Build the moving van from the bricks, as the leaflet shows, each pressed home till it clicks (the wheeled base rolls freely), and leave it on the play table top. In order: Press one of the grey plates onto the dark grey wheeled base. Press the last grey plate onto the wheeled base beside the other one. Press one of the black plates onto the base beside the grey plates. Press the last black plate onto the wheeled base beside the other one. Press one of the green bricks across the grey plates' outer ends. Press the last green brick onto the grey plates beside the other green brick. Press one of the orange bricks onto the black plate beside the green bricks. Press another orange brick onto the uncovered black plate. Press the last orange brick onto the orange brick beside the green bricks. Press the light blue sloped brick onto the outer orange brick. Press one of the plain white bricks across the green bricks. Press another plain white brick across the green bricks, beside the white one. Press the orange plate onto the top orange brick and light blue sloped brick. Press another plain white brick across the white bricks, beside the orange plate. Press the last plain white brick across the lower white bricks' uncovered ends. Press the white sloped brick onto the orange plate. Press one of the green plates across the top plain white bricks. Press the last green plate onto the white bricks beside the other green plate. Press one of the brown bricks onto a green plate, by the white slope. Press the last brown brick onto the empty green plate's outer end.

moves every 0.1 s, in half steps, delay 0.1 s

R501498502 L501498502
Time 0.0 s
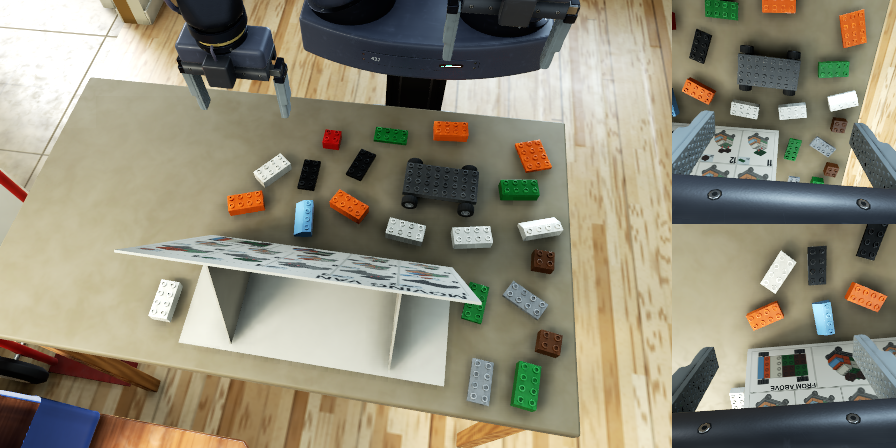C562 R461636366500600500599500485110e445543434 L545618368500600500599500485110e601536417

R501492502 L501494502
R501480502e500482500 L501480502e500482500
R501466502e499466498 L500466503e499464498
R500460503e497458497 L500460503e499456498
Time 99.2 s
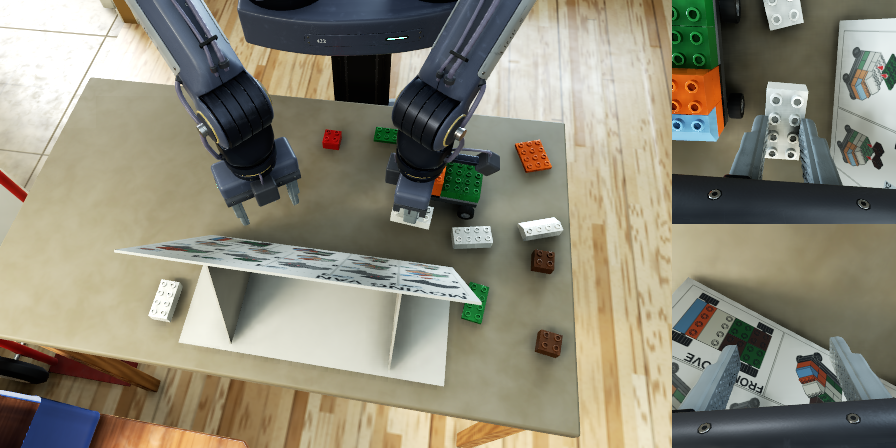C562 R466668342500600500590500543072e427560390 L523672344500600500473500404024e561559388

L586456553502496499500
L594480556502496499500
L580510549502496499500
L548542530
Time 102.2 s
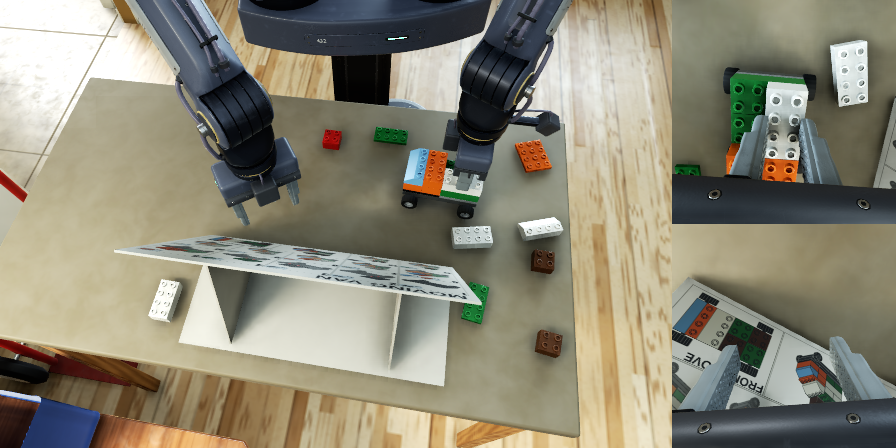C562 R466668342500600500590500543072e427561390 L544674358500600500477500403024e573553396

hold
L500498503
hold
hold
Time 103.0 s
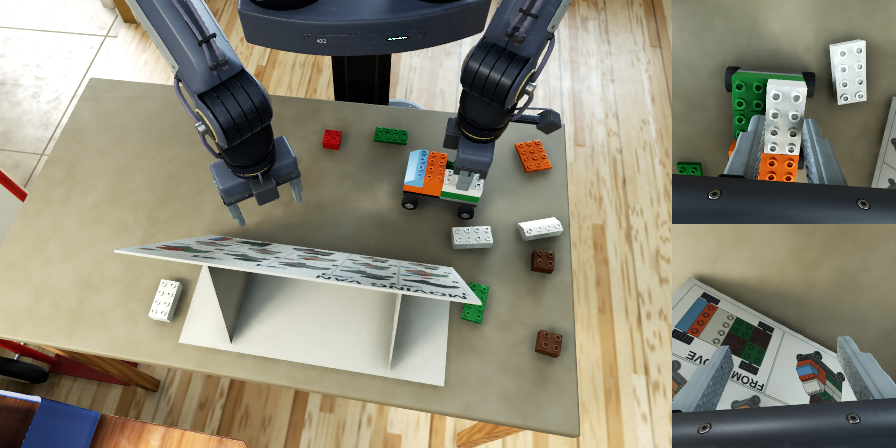C562 R466666341500600500590500543084e427560390 L544672358500600500477500403029e573552397

R431470510492480497500 L505456557
R403478510488470492500e422488557 L504470571
R386482509485460489500e409496566 L504492568
R378486500484454488500e406508566 L501512544
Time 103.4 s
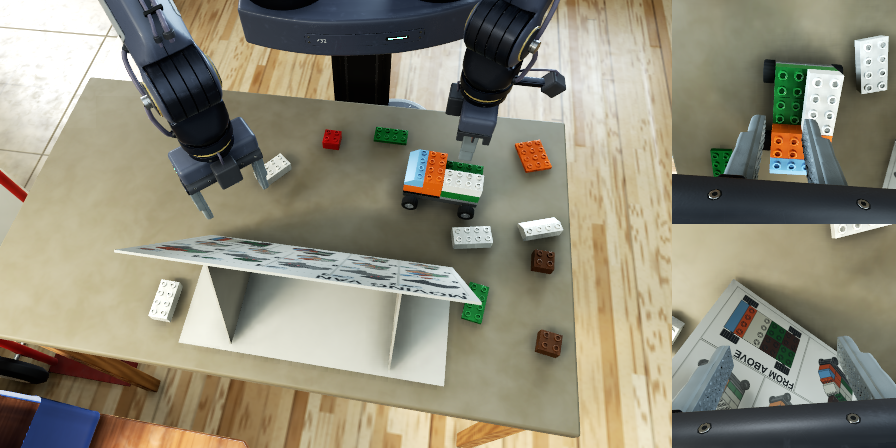C562 R451661343504600494582500558084e418556399 L545665369500600500477500403029e575545405

R382486486485452486500e414522559 L501522520
R395490462487452485500e422546536 L501518504
R414492435486452483500
R441504411487452482500
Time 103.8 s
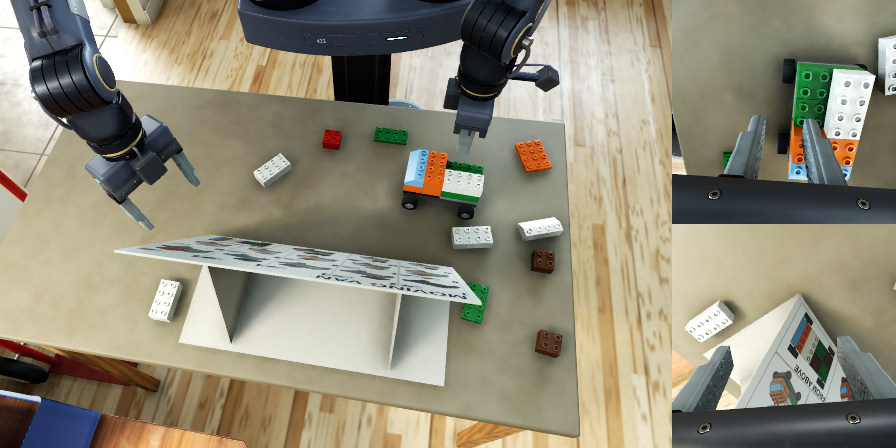C562 R428659338518598488559499581084e400560410 L545668373500600500477500403029e574545405

R462524398490452482500
R481554402493454482500
R490576419494458484500
R495586446495468488500
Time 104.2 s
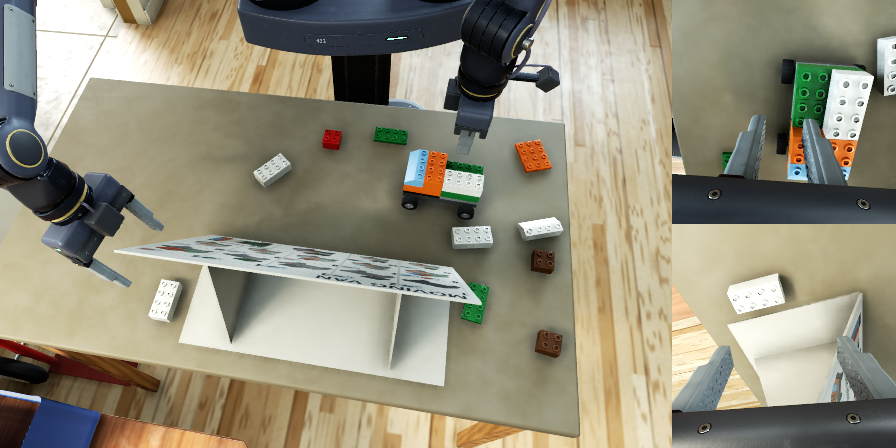C562 R420666318535593490530499596084e394582400 L545668373500600500477500403029e574544405

R500578473495480494500
R502556490
R502536499
R503516500500500500500
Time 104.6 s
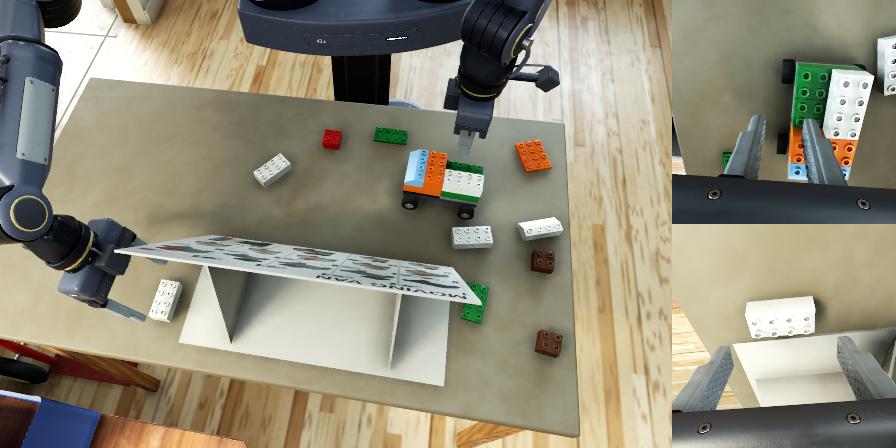C562 R420680312540591493517500598084e398600391 L545668373500600500477500403029e574544405

hold
hold
R501498502
R501502502
R506516500
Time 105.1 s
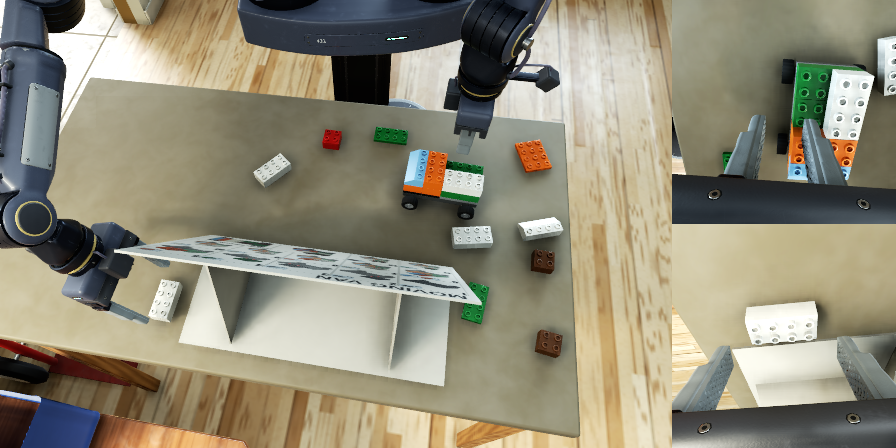C562 R420682312540591493517500598084e398602391 L545668373500600500477500403029e574544405

R510532499
R510538499
R508534501
R507526502
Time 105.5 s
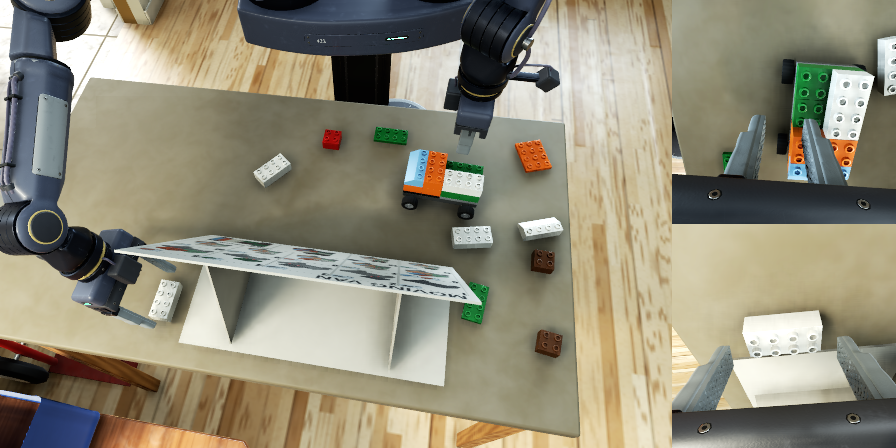C562 R421687312540591493517500598084e399605389 L545668373500600500477500403029e574544405

R506518500498498501500
R504510502
hold
hold
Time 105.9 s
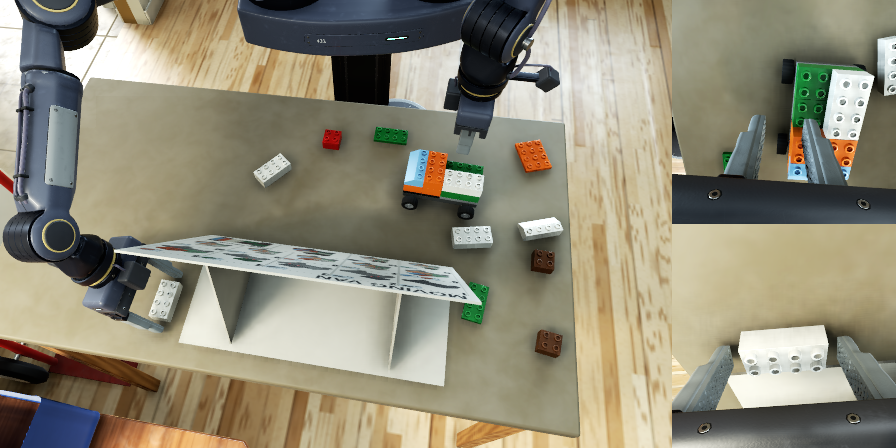C562 R422692312540591493516500599084e400608389 L545668373500600500477500403029e574544405

hold
R501498502500500500468
hold
hold
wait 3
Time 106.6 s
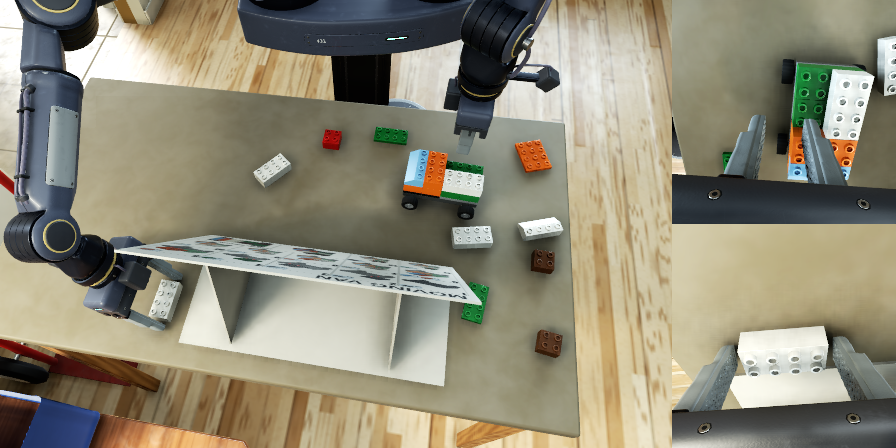C562 R422692312540591493517500599070e400608388 L545668373500600500477500403029e574544405

hold
hold
R500488503
R500474503
R484466512
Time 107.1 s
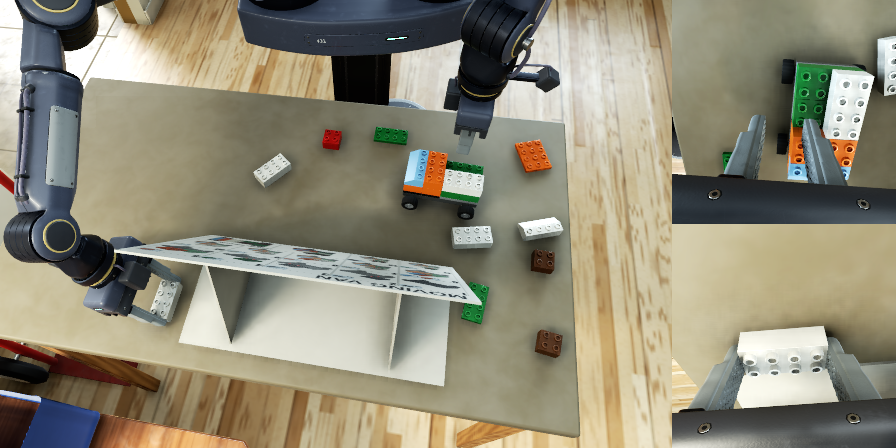C562 R422691312540591493517500599063e400608389 L545668373500600500477500403029e574544405

R459468526e473484524
R437484534e465496533
R434506537
R450522528
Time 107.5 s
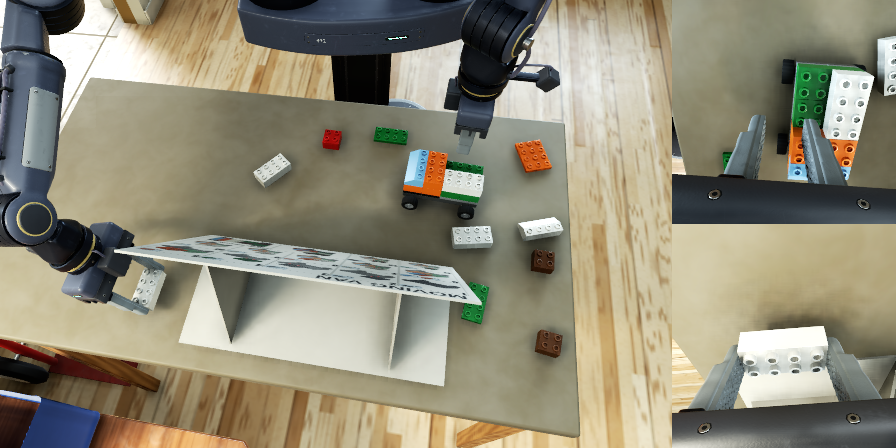C562 R415686315540591493517500599063e395604393 L545668373500600500477500403029e574544405

R476526515
R495522507
hold
hold
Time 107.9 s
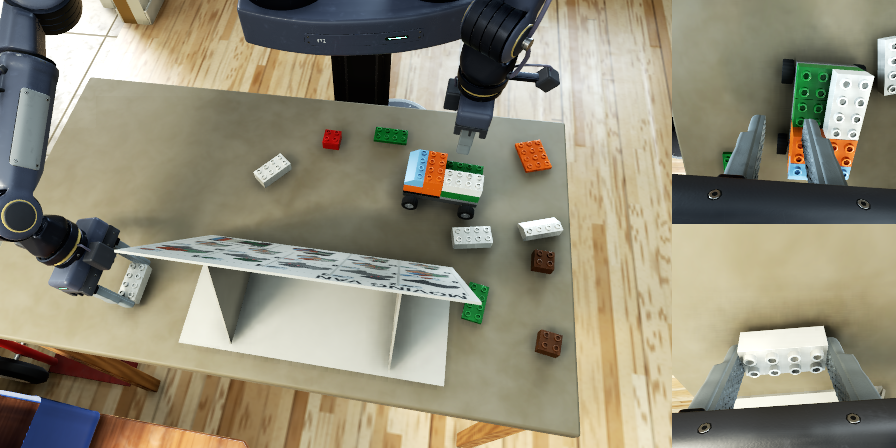C562 R408691319540591493517500599063e392607395 L545668373500600500477500403029e574544405

hold
R501498502500500500521 L500498503498500501516
hold
L501500502
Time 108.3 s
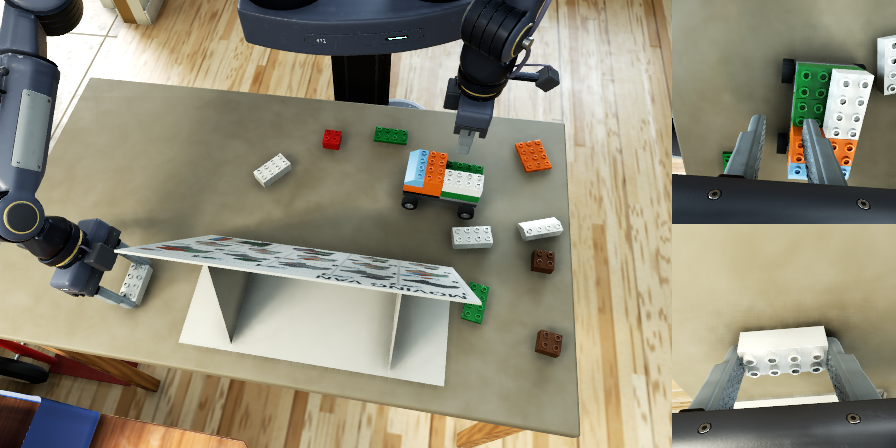C562 R408691319540591493517500599063e393608395 L545668373500600500477500403031e574544405

hold
hold
hold
hold
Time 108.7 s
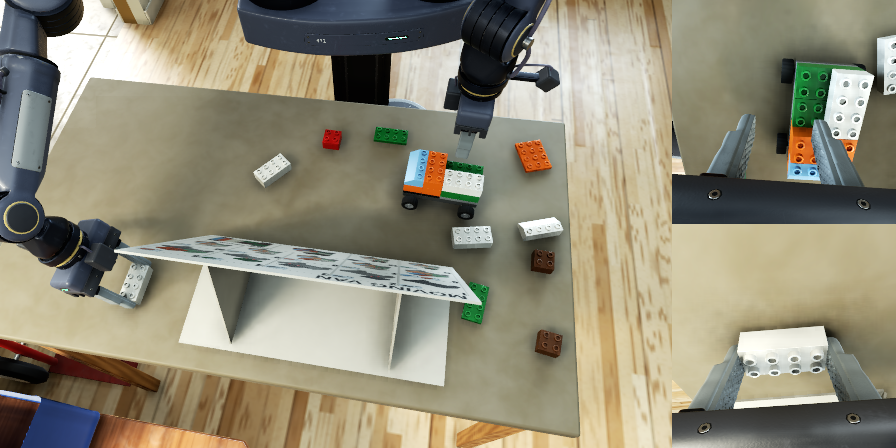C562 R408691319540591493517500599065e393608395 L545668373500600500477500403045e574544405

hold
R501494502 L503496503
R501482502500502500500 L505486503500496500500
R501470502500504500500 L510476505500490500500
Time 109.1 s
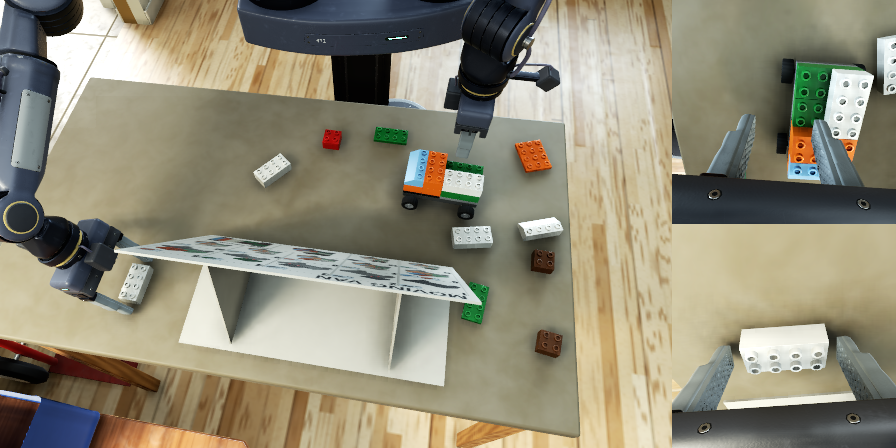C562 R408691319540591493517500599084e393608395 L545668373500600500477500403045e574544406

R500468500501518504500 L522482507500474500500
R499474498502534509500 L539494511500458500500
R499480498503548513500 L552508513500442500500
R497480500505556514500 L553514515500430500500
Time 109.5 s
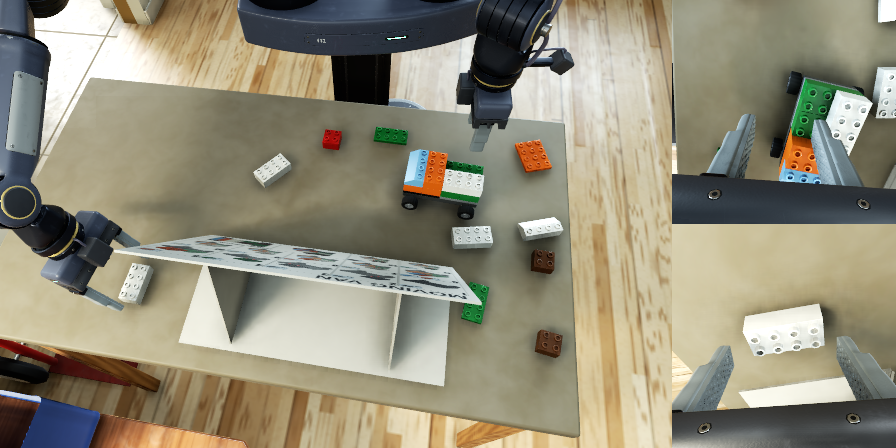C562 R408686319535593488533500595084e391601397 L550665374500600500499500400045e576542409

R497480500508560515500 L552518513500426500500
R496480498509562513500 L549518513500426500500
R497482500511560512500 L546518513500428500500
R498480501512560511500 L545518512500428500500
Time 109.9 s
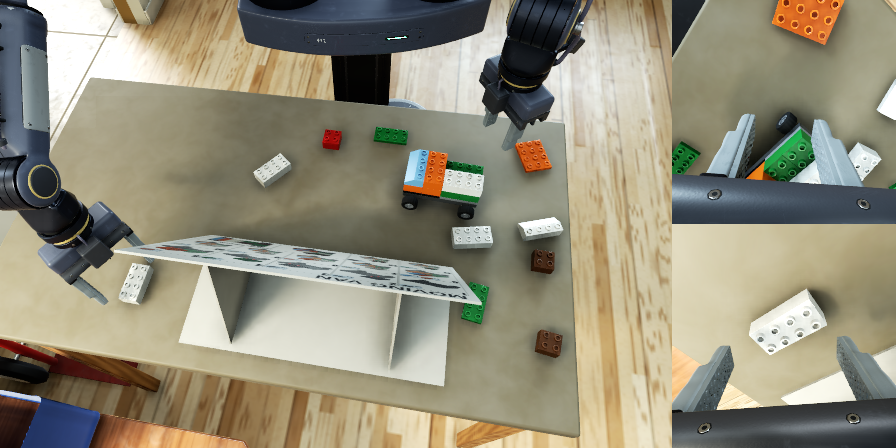C562 R407682318519597482568500573084e393589398 L560669377500600500548500412045e577541411

R500480503514562509500e534468481 L546520513500426500500
R500482503514560507500e535474480 L546520513500428500500
R501484504515560505500e535480480 L546520513500428500500
R504484505515560505500 L547522512500428500500
